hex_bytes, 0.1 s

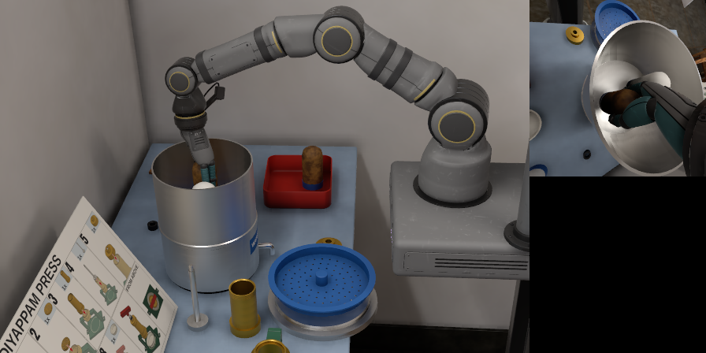R -173 842 1392, -19 88 44, 34 48 -81, 51, tips 11 35 104, 19 100 99, 3 98 104. Base. Camera 1780, -3 53 85, 100 5 0

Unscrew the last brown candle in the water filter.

7EF8057FD7FD79B7518E6800800800800800800800800800800800800
